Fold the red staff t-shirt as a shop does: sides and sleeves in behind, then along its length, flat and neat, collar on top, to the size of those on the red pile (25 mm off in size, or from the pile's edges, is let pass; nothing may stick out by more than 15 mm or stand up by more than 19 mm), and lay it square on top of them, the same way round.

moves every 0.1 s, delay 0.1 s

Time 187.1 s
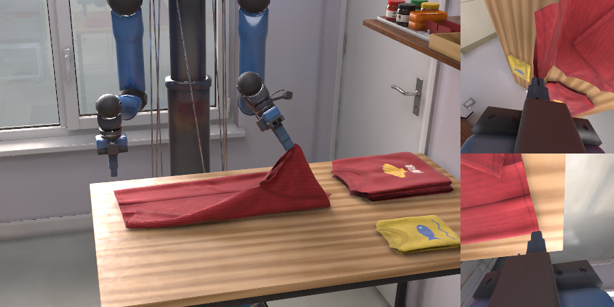C522 R406715715500600500404500472000e412675793 L545684701555577467490545589003e518676789

L492506525495494499500
L492507525495494499500
L493508525495494501500
L493509524495494502500
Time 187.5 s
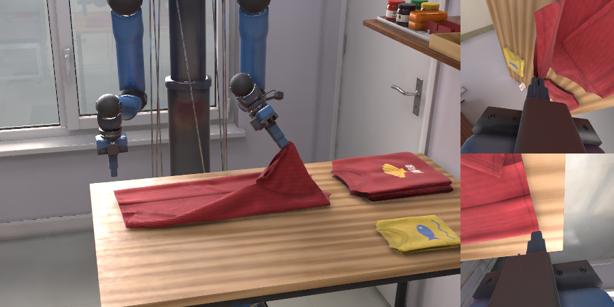C522 R406715715500600500404500472000e412675793 L542687712558574466482552583003e519676802

L493510524496494502500
L492512524496494502500
L492515524495495503500
L493516522495495503500
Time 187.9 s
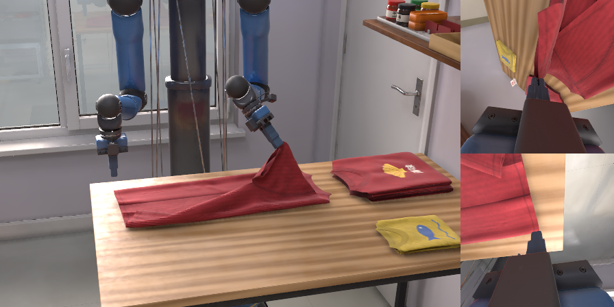C522 R406715715500600500404500472000e412675793 L538692723559574466473557578003e523674814

L495517520496494502500
L496519517496494502500
L496520513495496504500
L496521511494497505500
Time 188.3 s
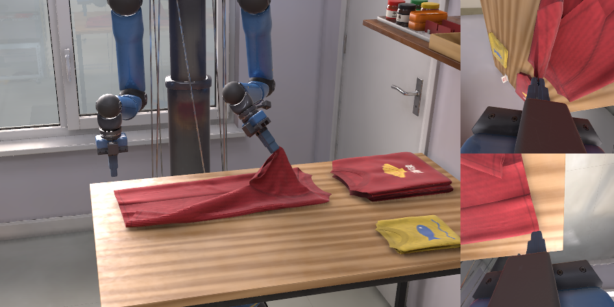C522 R406715716500600500404500472000e412675793 L536700731559573466465561571003e529671824

L497522510494497505500
L497523509494497505500
L497523508494497504500
L498522506495497504500
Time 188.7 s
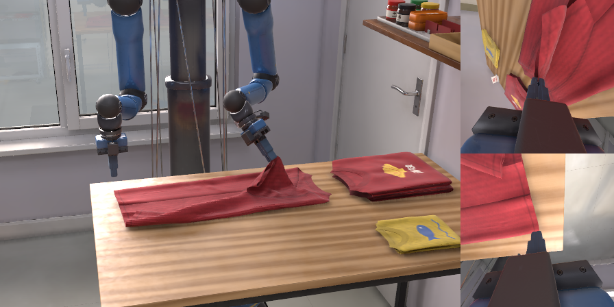C522 R406715716500600500404500472000e412675793 L535710735555574462457564563003e533668831

L499520504496498504500
L499517502497498503500
L499514501497498502500
L499510501
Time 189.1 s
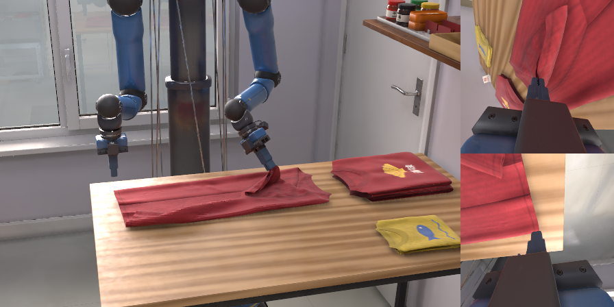C522 R406715715500600500404500472000e412675793 L534718737553575460452566558003e535666834

L500507501499499501500
L500504500499499501500
L500502500499500501500
hold
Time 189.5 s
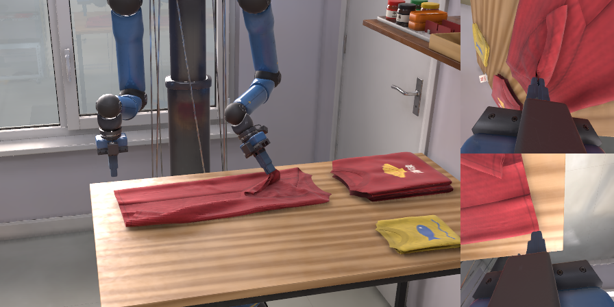C522 R406715715500600500404500472000e412675793 L534721737552575459450566556003e535666834

hold
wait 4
R502500499500499500500
R503500498500497500510 L499500501
R504500496500495500507 L499501501
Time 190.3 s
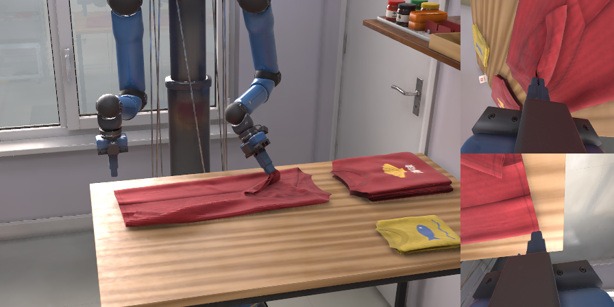C522 R406715715500600500404500471000e412675793 L534721737552575458450566556003e535666835

R506500494500493500508 L499502502500500501500
R509501492500491500500 L498502503
R511501491500489500500 L497503504499499501500
R513501489500486500500 L497503504499499502500
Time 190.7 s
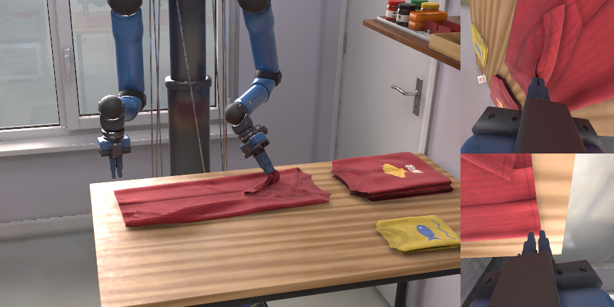C522 R409715713500600500408500461010e412676790 L534722738551575458450566556003e536665835

R514501487500485500510 L498503504
R514501487500485500500 L498503504
R513500488500485500504 L497503504499500501500
R513501488500485499500 L497503503499499502500
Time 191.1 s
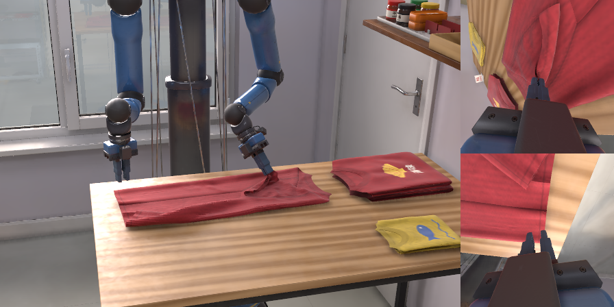C522 R414715707500600500419500442016e411676785 L533724740550576458448565555003e538665835

R514501487500485499504 L497503503
R514501487500485500500 L497503503500500502500
R514500487499485500505 L497503504500500502500
R514501488499486500500 L497503504500500502500
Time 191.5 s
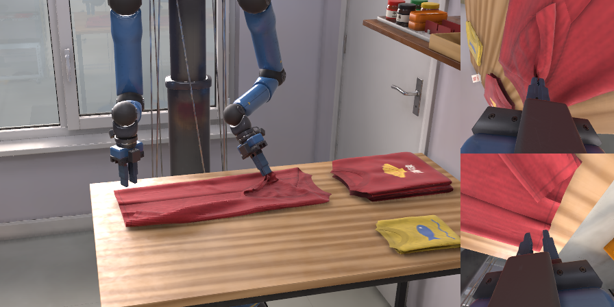C522 R420716702500600500434500425024e412676778 L531725741548577458446564554003e539664836

R514501488500486500504 L497504504501500502500
R513501488500485500500 L497504503501500502500
R513500487500485500504 L497503503501500502500
R513501488500486500500 L497503503501500503500
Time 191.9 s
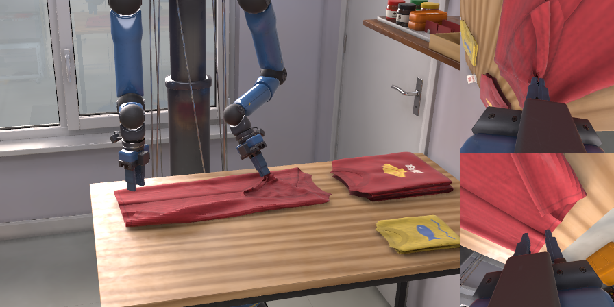C522 R426717696500600500453500412033e413675773 L530727743546578458444562555003e540664836

R512501490500487499500 L497503503
R509500492500490499500 L497503503500499502500
R507500493500492500503 L498502503
R505500495499495500500 L499501502501500501500
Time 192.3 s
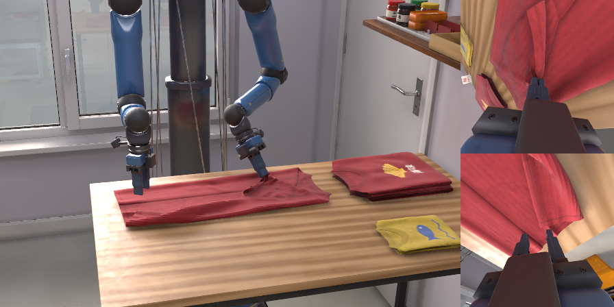C522 R431717691500600500471500404037e415674767 L529728744544580459442560555003e541663836

R503500497499497500500
L499500500
hold
L500500500
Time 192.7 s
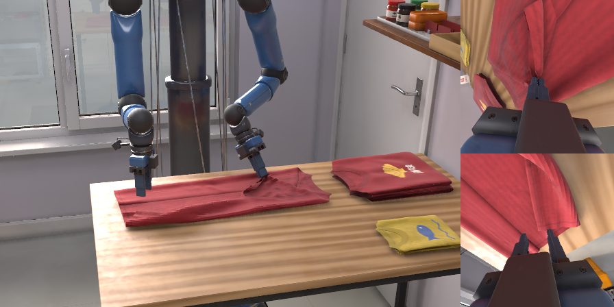C522 R433717690500600500477500403040e415674766 L528728745543581460442559556003e541663836

hold
hold
R501501500 L500500500
R502503499
R504505498
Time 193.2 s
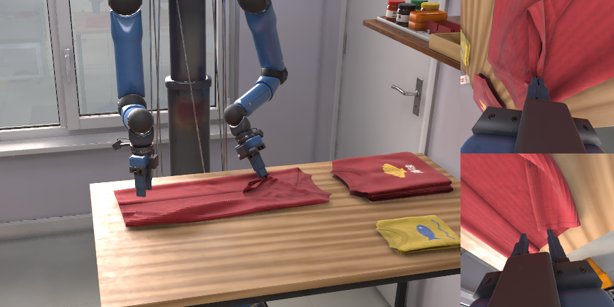C522 R433717690500600499476499403040e415674766 L528728745543581460442559556003e541663836

R506508497501500500497
R507510496
R507511496
R505511497
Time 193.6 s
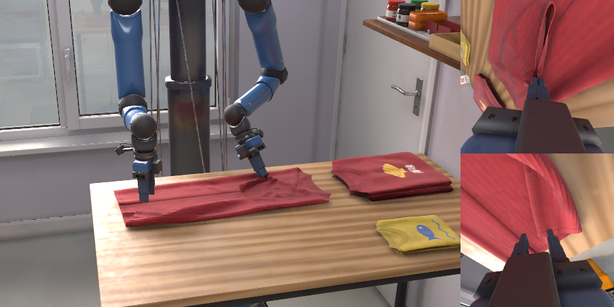C522 R436721688500600501476500403040e416674765 L528728745543581460442559556003e541663836

R504511497
R502511499
R501511500
R500512500
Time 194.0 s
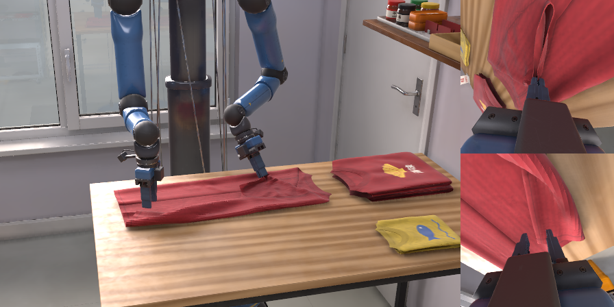C522 R437726687500600500476500403037e417674764 L528728745543581460442559556003e541663836

R500511500
R500510500
R500508500
R500506500
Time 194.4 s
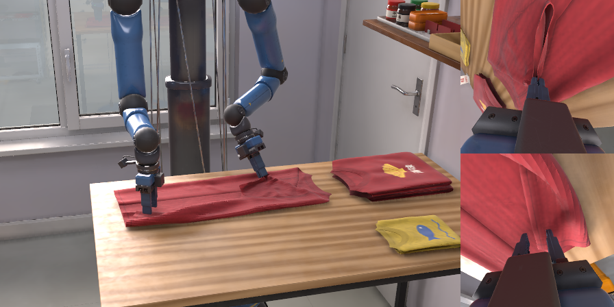C522 R437731687500600500476500403037e417674764 L528728745543581460442559556003e541663836

R500504500
hold
hold
R500500500500500500492
hold
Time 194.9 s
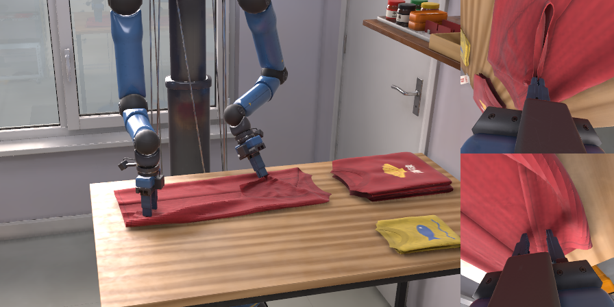C522 R437733687500600500476500403037e416674764 L528728745543581460442559556003e541663836

hold
hold
R500499500500500500493
hold
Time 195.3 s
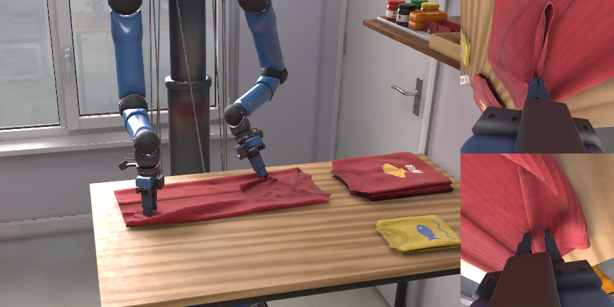C522 R437733687500600500476500403023e417674764 L528728745543581460442559556003e541663836

hold
R500500501500500500490
R500500501500500500490
R500500500500500500503
